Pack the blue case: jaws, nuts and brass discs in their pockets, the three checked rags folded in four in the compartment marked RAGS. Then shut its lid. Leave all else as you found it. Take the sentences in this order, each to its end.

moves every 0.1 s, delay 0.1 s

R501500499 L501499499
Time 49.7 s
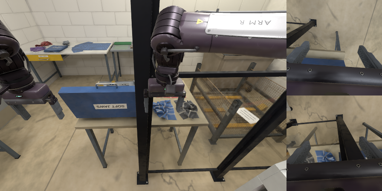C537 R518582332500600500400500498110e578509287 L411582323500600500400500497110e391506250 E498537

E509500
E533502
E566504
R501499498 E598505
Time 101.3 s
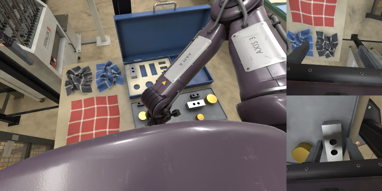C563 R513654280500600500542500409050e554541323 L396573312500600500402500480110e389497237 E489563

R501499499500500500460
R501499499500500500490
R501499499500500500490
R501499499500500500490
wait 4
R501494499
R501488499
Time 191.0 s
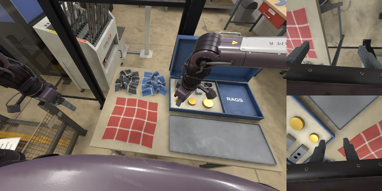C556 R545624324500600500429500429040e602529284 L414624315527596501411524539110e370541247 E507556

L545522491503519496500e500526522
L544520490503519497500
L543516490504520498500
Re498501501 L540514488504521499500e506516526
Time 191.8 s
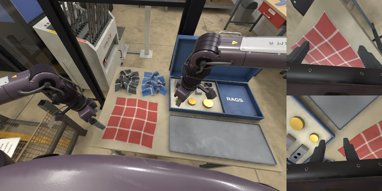C556 R545624324500600500429500429040e601529284 L449639307529596493452521586110e374554267 E507556

L516506487505520504500e510496525
L511505488505519504500e510493523
L507505489504517505500e510491522
L503504491504515505500e510490520
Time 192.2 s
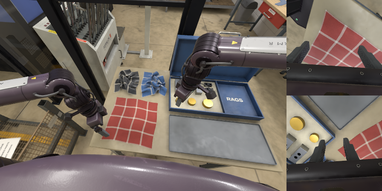C556 R545625324500600500429500429040e601529284 L455642301521598493479512597110e378551277 E507556

Re498500501 L499503492504514506500e510488517
L496502493504513506500e511487516
L495502494504512506500e508487513
L493501495503511505500e509489511
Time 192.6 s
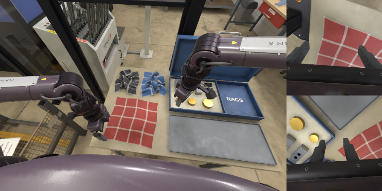C556 R545624324500600500429500429040e601528284 L454643298511599495500505600110e381545283 E507556

L493501496502509505500e507488510
L493501497503507505500e507488509
L493500498502506504500e505489506
L494499499501505503500e504493504
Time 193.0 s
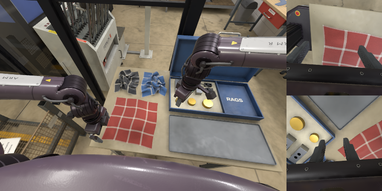C556 R545625324500600500429500429040e601529284 L451645297503600499513501599110e384541286 E507556

L496499498501504502500e503495503
L497500498501502502500
hold
hold
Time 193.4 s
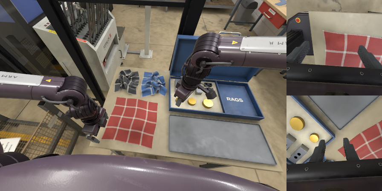C556 R545624324500600500429500429040e601529284 L449644297500600500518500598110e385540287 E507556

hold
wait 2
L501499498
hold
L500499498
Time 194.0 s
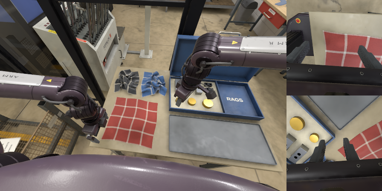C556 R545624324500600500429500429040e601529284 L449644297500600500517500598110e385540287 E507556

hold
L500499499
R500500498 L500499499500500500496
R497501495500498500500 L501500499
R492504490500496500503 L501501499500500500485e500504501
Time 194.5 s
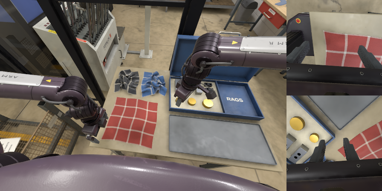C556 R545625324500600500429500429040e601529284 L449644297500600500517500598110e385540287 E507556

R486508484500494500500 L500502498e498508499
R481511478500491500495 L499502497501500500475e499508499
R475514472500488500500 L499503497e498505499
R471517468500487500490 L500504497500500500483e499507500
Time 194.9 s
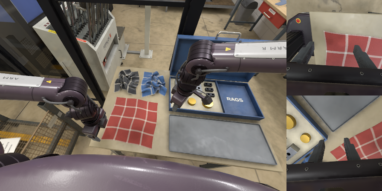C556 R537629316500600500438500421043e597530288 L449645296500600500518500598080e384543286 E507556

R469518466500486500500 L500505497e499507500
R469518465500485501500 L500505497500501500482e500507501
R469518465500485501497 L501504497e500507501
R469519465500486500494 L501505496501500500482e499508499
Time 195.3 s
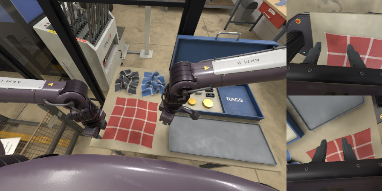C556 R524637302500600500457500410029e587535295 L449648295500600500518500598048e383547286 E507556

R469519465500486500500 L500505497e499508500
R471518466500486501500 L500506497500500500492e499508500
R478522473500489501500 L500509498e499510500
R485526482500492500500 L501513498e500513500
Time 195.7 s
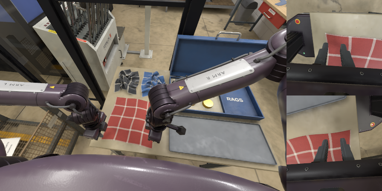C556 R510646287500600500477500403027e572542301 L449651294500600500518500598026e383550285 E507556

R493524491 L501514498
R498521497 L501515498
R501518498 L501513498
R501514499 L501509499
